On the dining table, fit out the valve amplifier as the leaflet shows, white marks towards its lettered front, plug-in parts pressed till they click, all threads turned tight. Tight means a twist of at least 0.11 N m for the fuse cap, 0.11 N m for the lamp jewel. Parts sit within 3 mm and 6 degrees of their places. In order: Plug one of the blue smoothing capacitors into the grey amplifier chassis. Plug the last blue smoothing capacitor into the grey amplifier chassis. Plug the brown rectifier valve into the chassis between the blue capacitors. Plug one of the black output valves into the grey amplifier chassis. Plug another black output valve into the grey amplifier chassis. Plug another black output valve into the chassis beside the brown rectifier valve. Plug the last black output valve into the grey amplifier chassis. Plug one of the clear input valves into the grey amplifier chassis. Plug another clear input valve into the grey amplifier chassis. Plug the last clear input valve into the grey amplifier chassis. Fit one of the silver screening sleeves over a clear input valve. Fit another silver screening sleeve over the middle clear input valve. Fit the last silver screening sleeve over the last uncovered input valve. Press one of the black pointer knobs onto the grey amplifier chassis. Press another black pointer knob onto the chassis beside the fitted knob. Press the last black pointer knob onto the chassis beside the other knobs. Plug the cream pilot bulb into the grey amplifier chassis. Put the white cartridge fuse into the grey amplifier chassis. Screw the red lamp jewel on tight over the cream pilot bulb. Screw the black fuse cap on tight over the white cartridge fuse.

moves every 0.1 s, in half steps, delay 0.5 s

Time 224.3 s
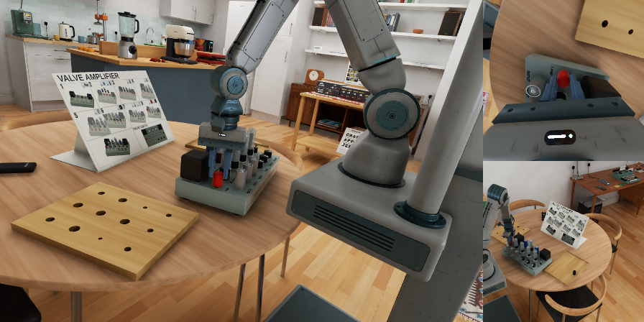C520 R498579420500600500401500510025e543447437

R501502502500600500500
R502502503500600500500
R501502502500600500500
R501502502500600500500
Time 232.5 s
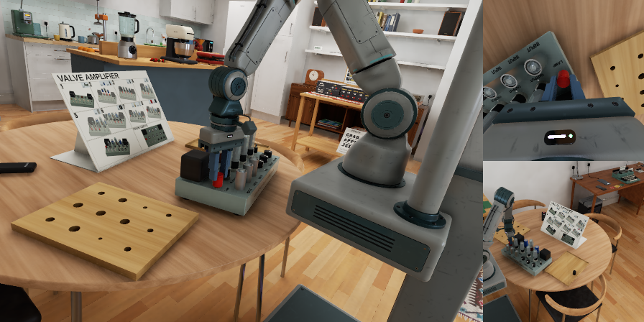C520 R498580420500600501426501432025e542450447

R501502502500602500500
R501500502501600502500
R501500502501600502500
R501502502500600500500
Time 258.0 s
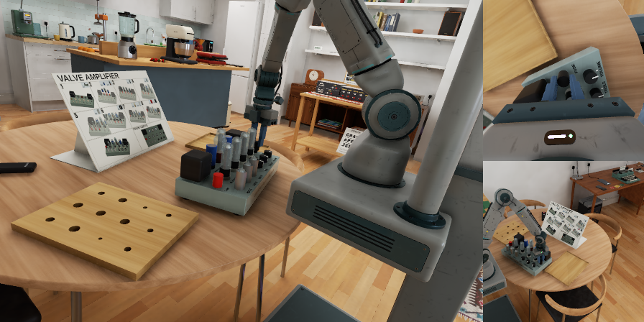C520 R525579498499600500571501430024e539452445

R501502502502600499500
R501502502502600499500
R501500502501600502500
R501502502501596502500
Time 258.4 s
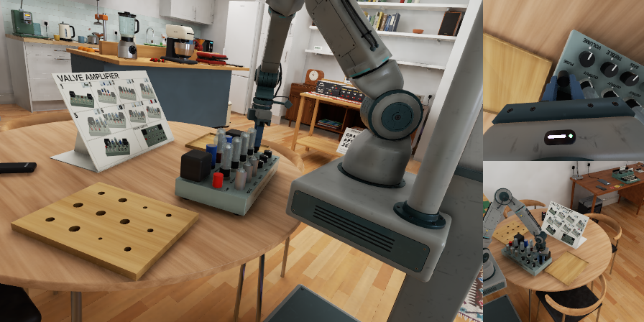C520 R525579498499600500498500400024e531457438

R501502502502580499500
R501502502500560500500
R501500502500534500500
hold
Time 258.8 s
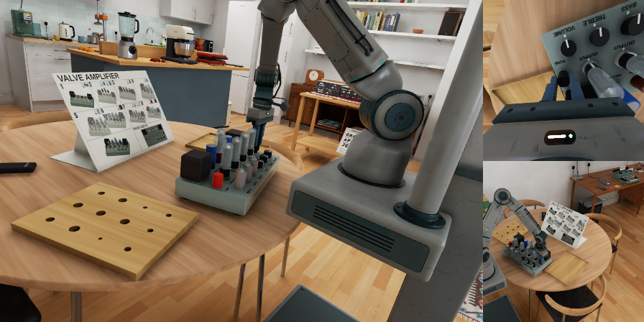C520 R525579498500600500440500420024e526461434

hold
hold
R500500500500500500513
hold
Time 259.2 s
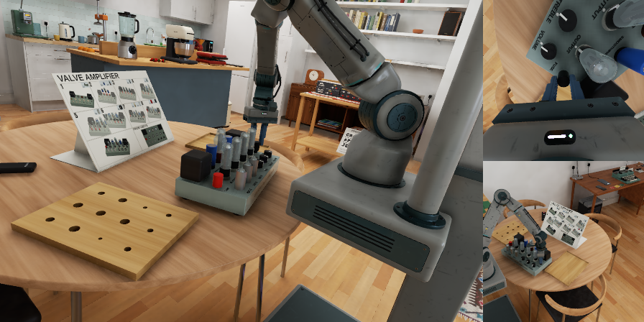C520 R525579498500600500406500466024e522465430

hold
hold
R500500500502484499500
R500500500502456499500
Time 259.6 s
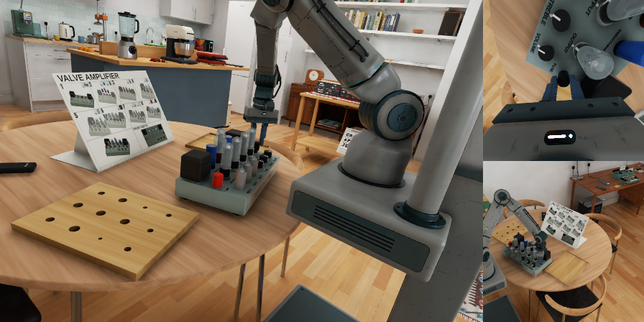C520 R525579498500600500404500471024e522466430

R500500500499424498500
R502500499497400500500
R501500502500384500500
R500500500500380500500e533470530
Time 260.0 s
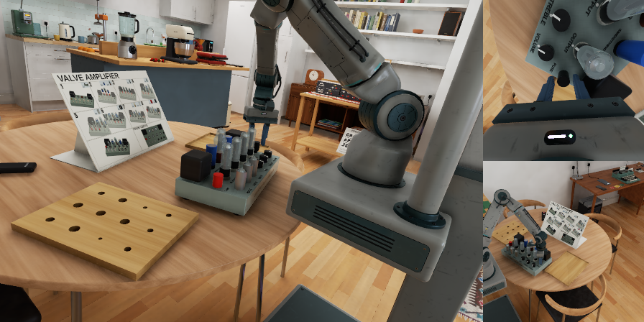C520 R525579498500600500404500471037e522466430

R500500500499378498500
R500500500499378498500
R501500502500378500500
R500498500500380500500
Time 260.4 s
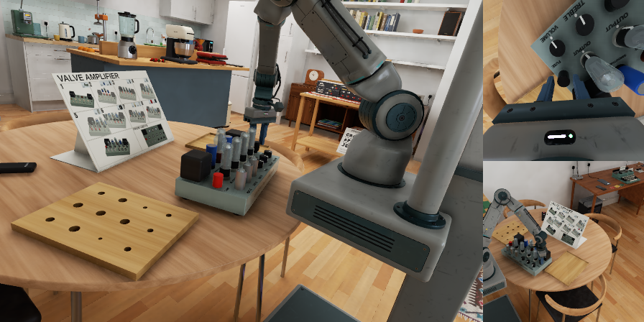C520 R525580498500600500428500430037e526462433

R500498500499380498500
R502500499499378498500
R500500500497378500500
R500500500497380500500
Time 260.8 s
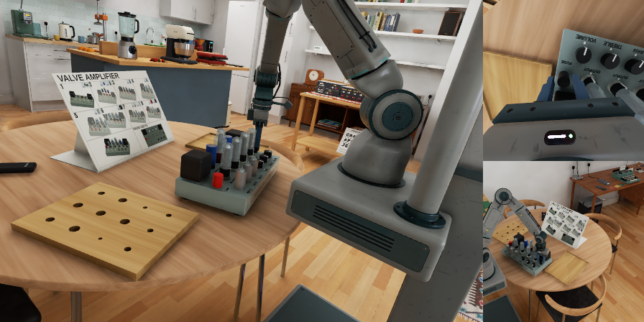C520 R526580499500600501507501400037e533456440

R500500500500380500500
R502500499500378500500e527492525
R502500499499378498500
R499500498499380498500
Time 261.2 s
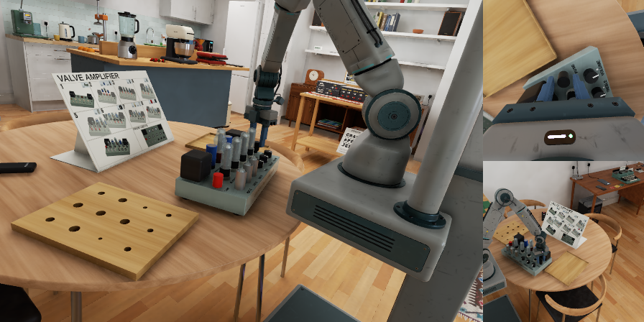C520 R526580499500600501581500441037e541451446

R498500501500380500500
R500500500498380501500
R500500500497378500500
R500500500499378498500
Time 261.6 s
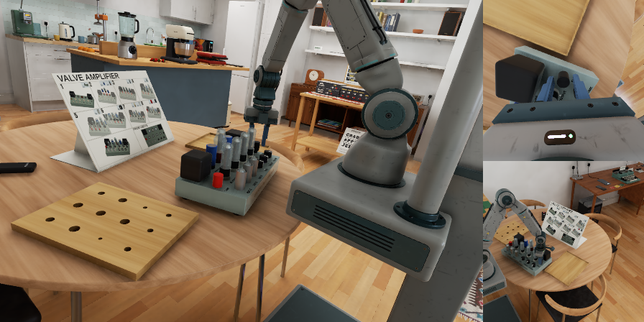C520 R526580499500600501597500523037e547449453

R500500500500380500500
R502500499500380500500
R502500499498380501500
R500500500498378501500
